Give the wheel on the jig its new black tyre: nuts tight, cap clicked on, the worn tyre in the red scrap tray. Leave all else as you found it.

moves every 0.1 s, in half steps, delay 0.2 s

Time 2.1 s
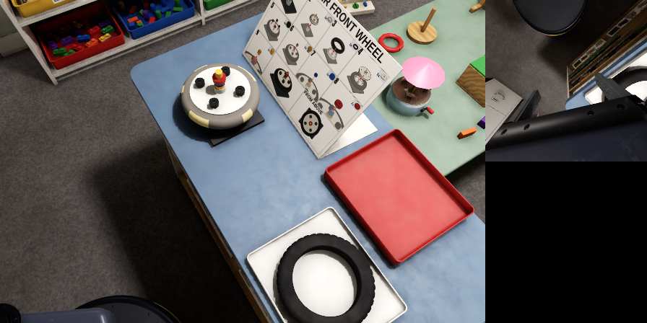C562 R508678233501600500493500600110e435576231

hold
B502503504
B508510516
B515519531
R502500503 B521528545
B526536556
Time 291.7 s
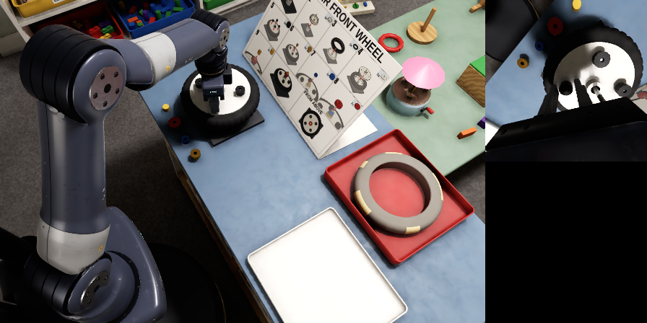C562 R485687394500600500478500598033e449586328

R501500497501382502500
R501498497501380502500
R501498497500382500500
R499498498500382500500
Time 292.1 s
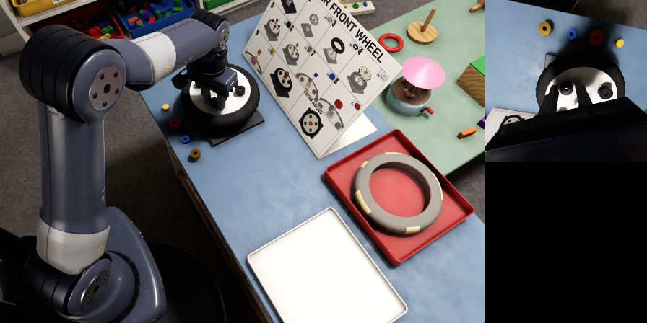C562 R485687393500600500410500544033e449586328

R499498498500382500500
R499498498503380501500
R501498497503380501500
R501498497500384500500
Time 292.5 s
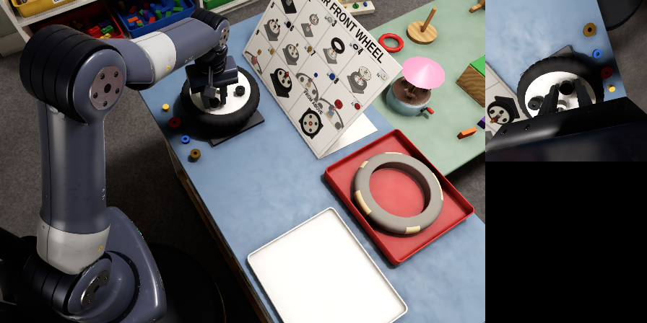C562 R485686394500600500409500458033e449586328

R501498497500380500500
R499498498500382500500
R501498497502380499500
R499498498503388501466
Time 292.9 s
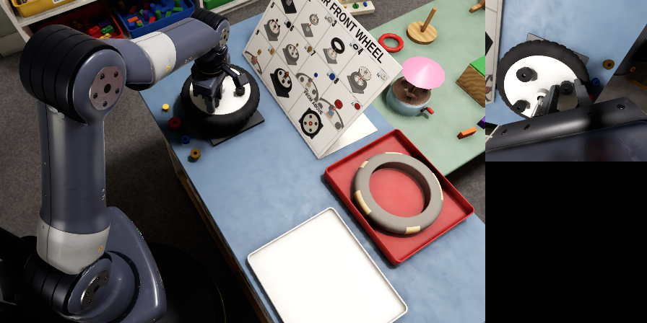C562 R485686393500600500475500403033e449586328

R501498497501428502500
R501498497500474500500
hold
R499500498500510500500
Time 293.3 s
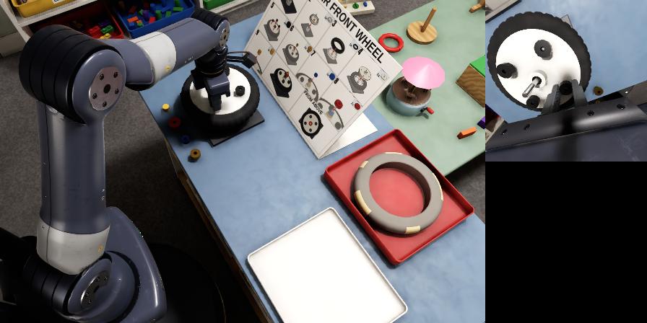C562 R485686394500600500538500408024e449586328

R499500498500550500500
R501500497500594500500
R501500497499616498500
R501500497499618498500
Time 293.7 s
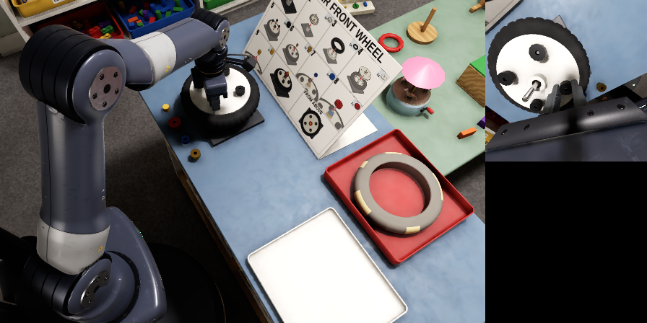C562 R485686394500600500514500401023e449586328

R501500497499620498500
R501500497498622501500
R501500497498620501500
R501500497498620501500
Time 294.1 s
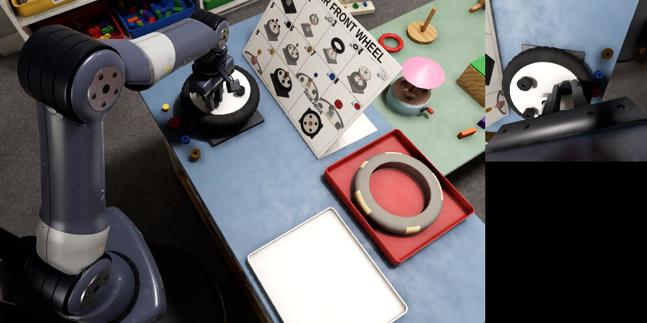C562 R485686393500600501433501426023e449586328

R499500498498618501500
R501500497498618501500
R501500497498620501500
R501500497498618501500
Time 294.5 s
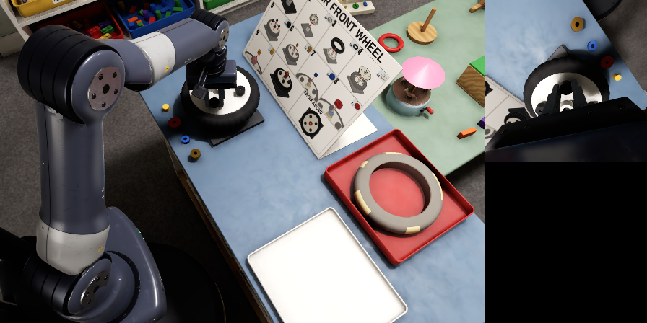C562 R485686393500600501400500506023e449586328

R501500497498618501500
R501500497500622500500
R501500497500620500500
R501500497499618498500
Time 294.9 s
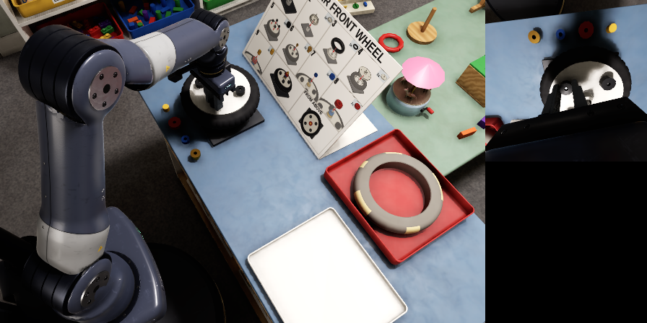C562 R485686393500600500442500581023e449586328

R501500497499618498500
R501500497500618500500
R501500497500618500500
R501500497498618501500
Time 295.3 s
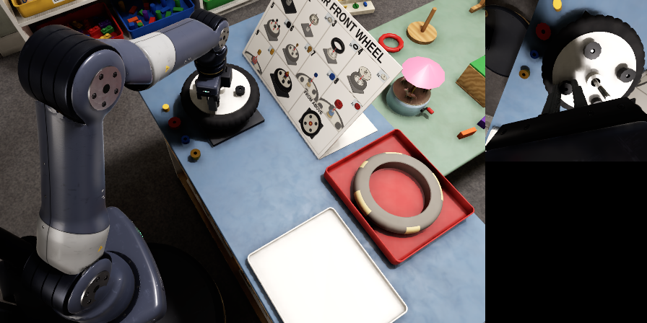C562 R485686394500600500527499596023e449586328

R501500497498620501500
R501500497497618499500
R501500497497620499500
R501500497498612501511
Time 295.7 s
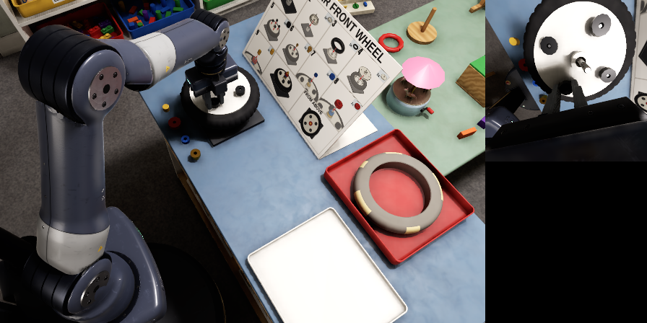C562 R485686394500600501592500540023e449586328

R501500497500570500500
hold
hold
R499498498
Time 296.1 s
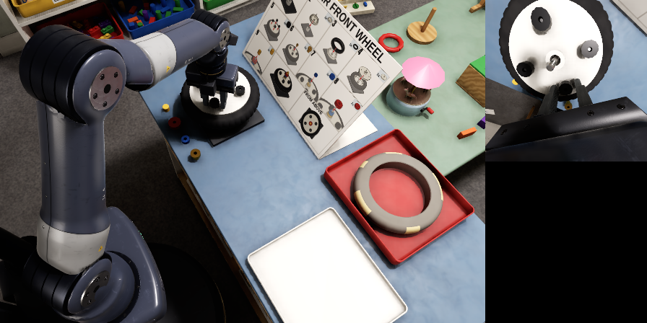C562 R485687393500600500597500476034e449586328

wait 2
R499498498500452500500
R499498498501402502500
R501498497501382502500
R501498497500380500500
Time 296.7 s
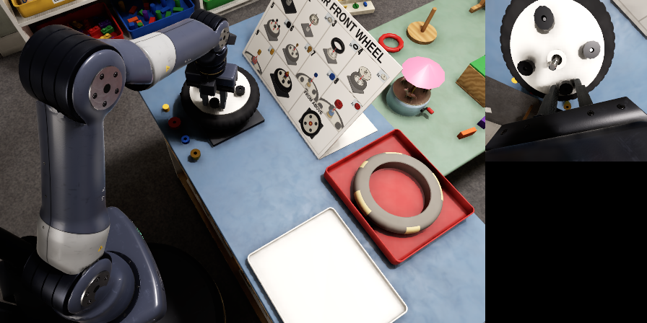C562 R485687393500600500600500490034e449586328

R501498497500382500500
R499498498501380502500
R501498497501380502500
R501500497503384501500
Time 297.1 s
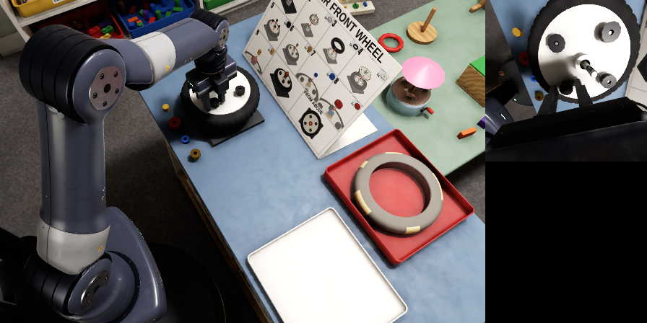C562 R485687393500600500578500562034e449586328

R499500498503382501500
R499498498500382500500
R501498497500382500500
R501498497500380500500
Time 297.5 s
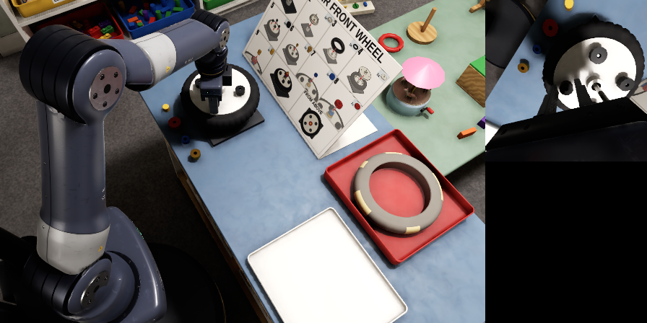C562 R485687393500600500489499599034e449586328

R501498497501380502500
R499498498501382502500
R499500498502382499500
R499500498502382499500
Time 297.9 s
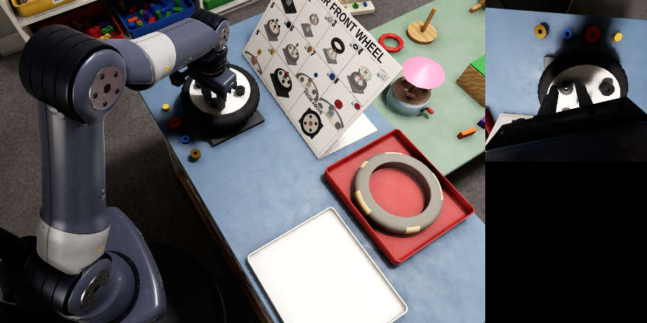C562 R485687393500600500416500554034e449586328

R501498497500380500500
R501498497500382500500
R501498497501382502500
R499498498501380502500
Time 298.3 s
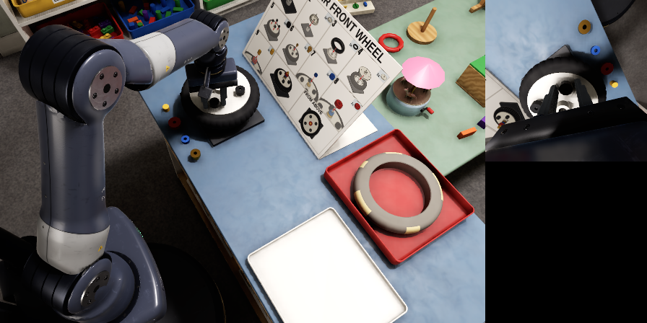C562 R485687393500600500405500469034e449586328

R502498499500382500500
R501498497502382499500
R499498498503382501500
R499498498501388502466
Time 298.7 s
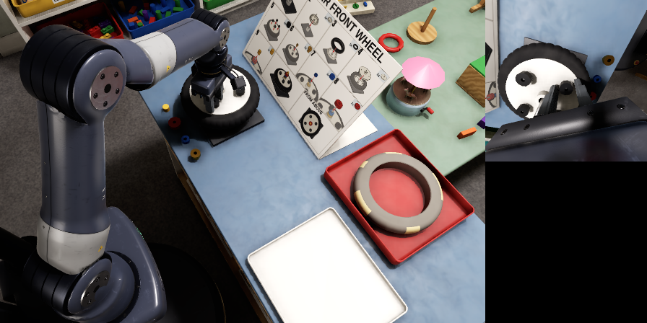C562 R485687394500600500465500406034e449586328

R501500497500432500500
R501500497500474500500
hold
R499498498500508500500
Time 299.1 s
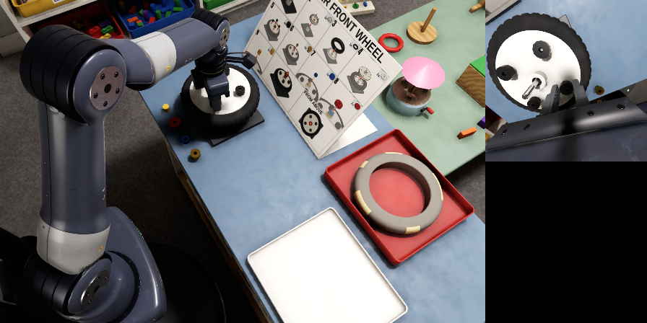C562 R485687394500600500537500407024e449586328

R499498498500550500500
R501498497500594500500
R501498497499614498500
R501498497499618498500
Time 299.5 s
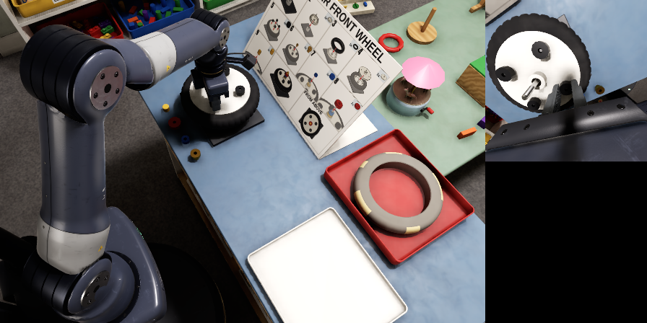C562 R485687394500600500524500403023e449586328

R501498497499620498500
R501498497500618500500
R499498498500620500500
R499498498500618500500
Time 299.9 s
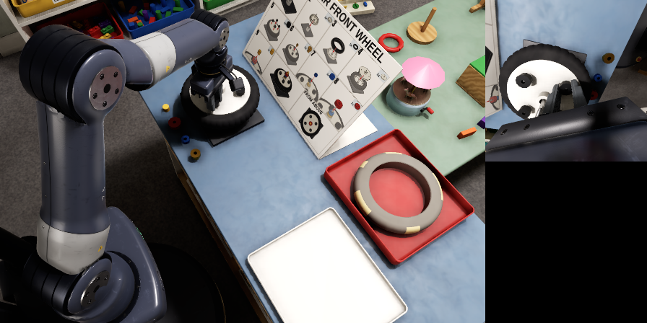C562 R485687393500600500441500419022e449586328

R499498498500618500500
R501498497498618501500
R501498497498618501500
R501498497499620498500
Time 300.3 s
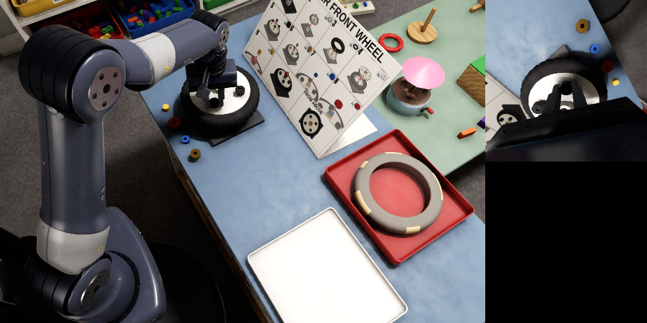C562 R485687393500600501400500495022e449586328

R501498497499618498500
R501498497500618500500
R501498497500618500500
R501498497497620499500
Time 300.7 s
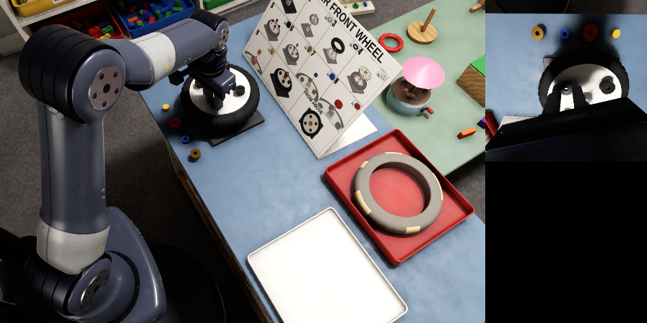C562 R485687394500600500434500575022e449586328

R501498497497622499500
R501500497500618500500
R501500497500618500500
R501498497498620501500
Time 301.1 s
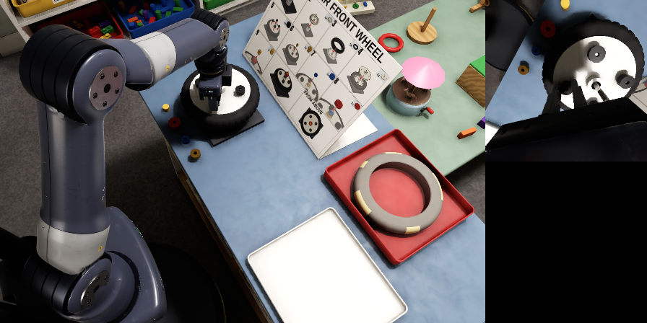C562 R485687394500600500517500599022e449586328

R501498497498620501500
R501500497497620499500
R499500498497618499500
R499498498500610500511
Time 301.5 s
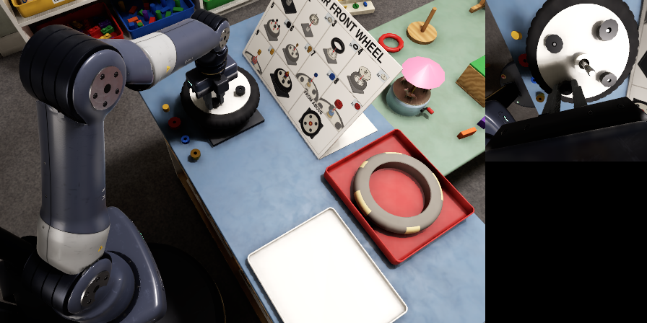C562 R485687394500600500587500549022e449586328

R501498497500570500500
R501498497500526500500
hold
R499498498500492500500
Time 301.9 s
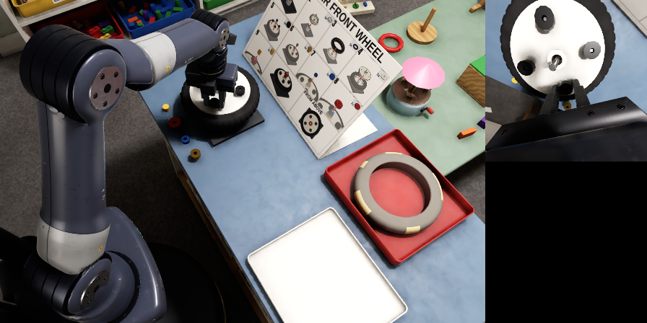C562 R485687393500600500598500478033e449586328

R499498498500450500500
R499500498501406502500
R501500497501384502500
R501498497503382501500
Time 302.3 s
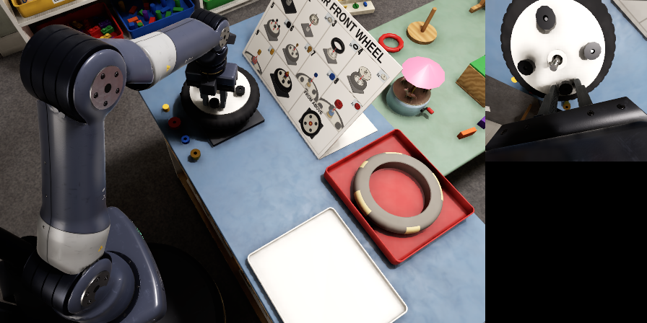C562 R485687394500600500598500483033e449587328

R501498497503378501500
R501498497500380500500
R501498497500382500500
R499498498501380502500
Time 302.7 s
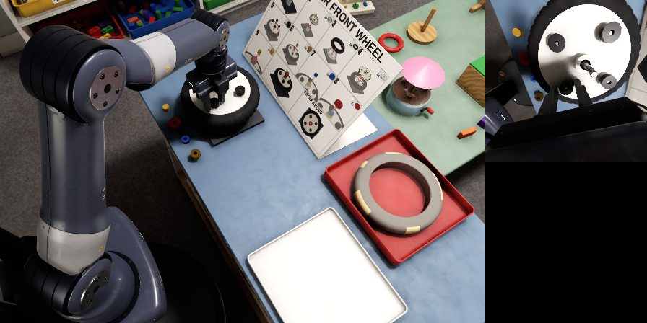C562 R485687394500600500570500571033e449586328

R499498498501382502500
R499498498502380499500
R501500497502382499500
R501498497501380502500
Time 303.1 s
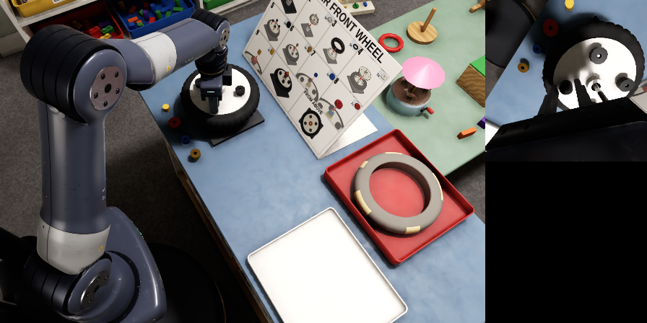C562 R485687394500600500489500599033e450586328

R501498497501382502500
R499498498500382500500
R499498498500380500500
R499500498500380500500
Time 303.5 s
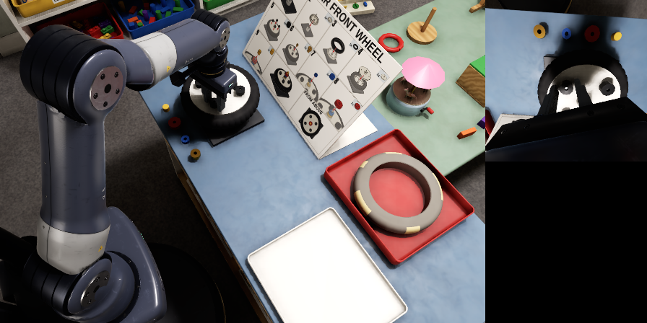C562 R485687393500600500416500555033e450586328

R501500497501380502500
R501498497501380502500
R501498497502382499500
R501498497502380499500
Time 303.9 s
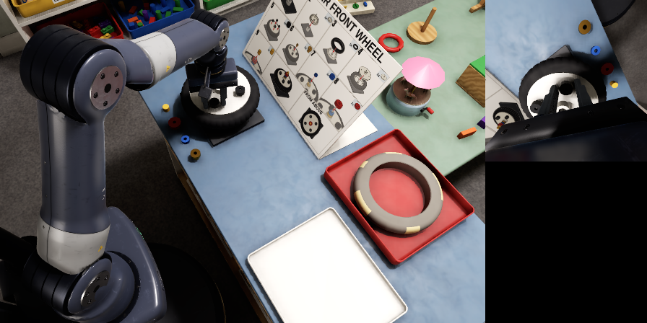C562 R485687394500600500402500479033e450587328

R499498498501382502500
R499498498501380502500
R501498497502380499500
R501498497502388499466
